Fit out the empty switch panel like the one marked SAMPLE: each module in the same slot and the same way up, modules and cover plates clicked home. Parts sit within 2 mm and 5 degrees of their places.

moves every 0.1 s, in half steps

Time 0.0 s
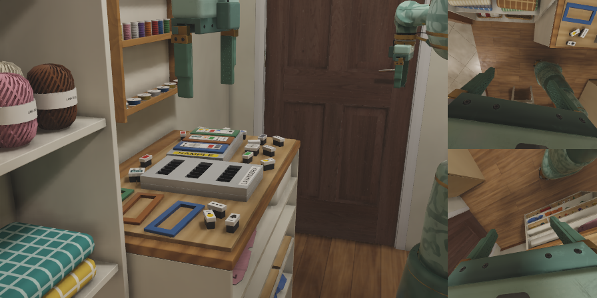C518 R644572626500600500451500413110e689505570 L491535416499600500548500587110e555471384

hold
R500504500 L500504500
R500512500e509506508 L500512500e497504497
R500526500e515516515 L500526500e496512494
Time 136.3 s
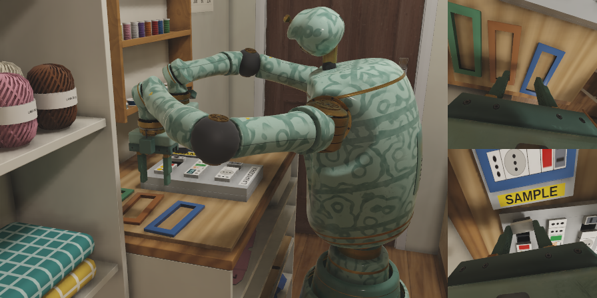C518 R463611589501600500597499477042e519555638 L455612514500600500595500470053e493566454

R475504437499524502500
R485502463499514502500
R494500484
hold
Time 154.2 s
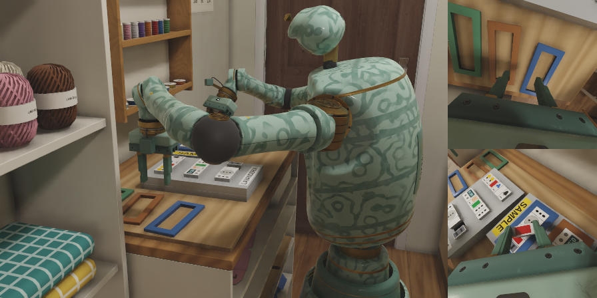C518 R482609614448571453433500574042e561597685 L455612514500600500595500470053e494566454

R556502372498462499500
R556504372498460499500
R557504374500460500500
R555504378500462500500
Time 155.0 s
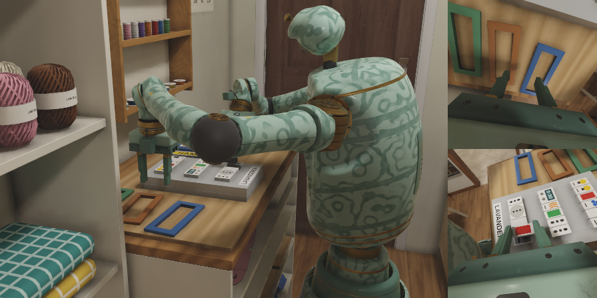C518 R502611567476571434406500534042e538602666 L455612514500600500595500470053e494566454

R509500484
hold
hold
hold
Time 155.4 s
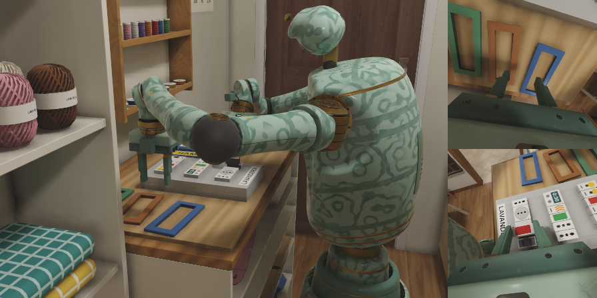C518 R503611565477571433405500532042e537602664 L455612514500600500595500470053e494566454

R501508498
R501516498501498503500
R503520499
R503518499
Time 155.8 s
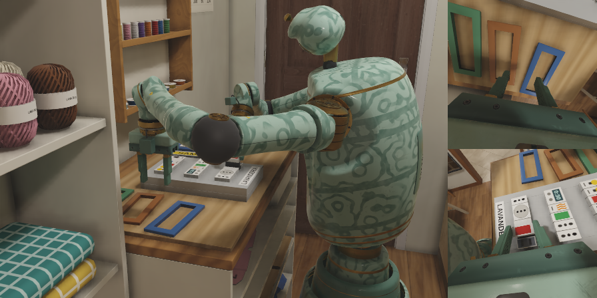C518 R503615565477571433405499531042e538604664 L455612514500600500595500470053e494566454

R500516500
R500516500
R500520500
R501526498
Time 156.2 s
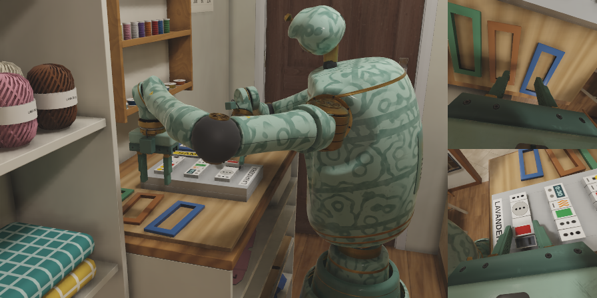C518 R503618565477571433405499531042e540607664 L455612514500600500595500470053e494566454

R500530496
R500528496
R499530493
R497530492
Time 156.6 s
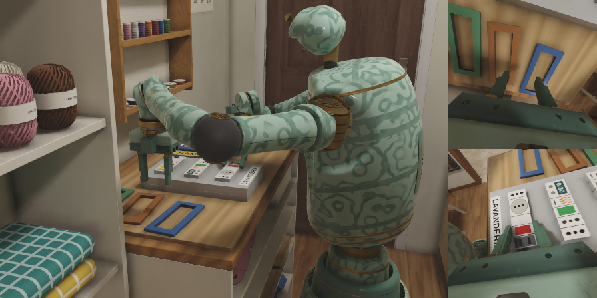C518 R503621565477570433405498531042e542610664 L455612514500600500595500470053e494566454

R499524493
R499522493
R500514496
R501506498503500497500
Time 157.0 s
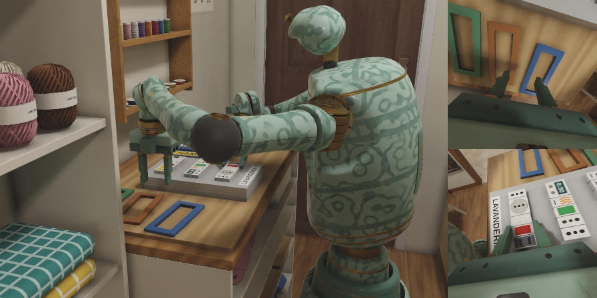C518 R503621565477570433405498531042e542610664 L455612514500600500595500470053e494566454

R501504498
hold
hold
hold
R501502498501500498510
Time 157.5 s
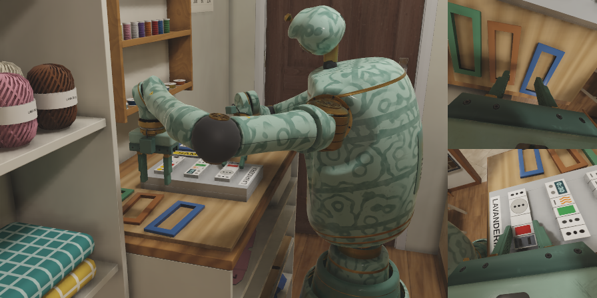C518 R503621565477571433405498531042e542609664 L455612514500600500595500470053e494566454

R501496498
R501484498
R500470500503500499500 L499498502500500500515
R501470503511500496500 L486500507
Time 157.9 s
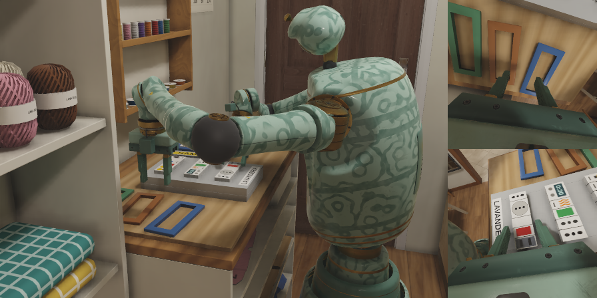C518 R503618565477571434405499531052e540607664 L455612514500600500595500470055e494566454

R503478503520500494500 L467502516500502500527
R504486506533498488500 L440506528
R504490511548498484500 L417508536500500500512
R505492513559498480500 L402514545
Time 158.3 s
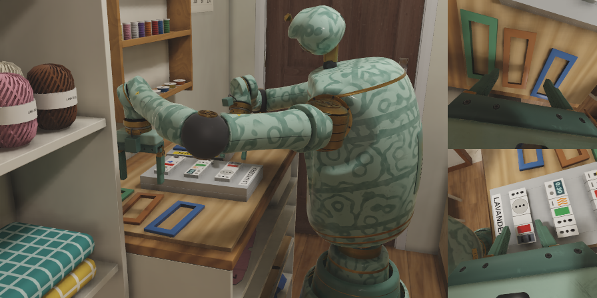C518 R504614566484586452405499531052e529589660 L443613519501600500595499469094e487566463

R507492514562500479500 L396518549499500502500
R507490514558500482500 L404522545
R505490513548500484500 L418522538
R505492509533500488500 L442518527
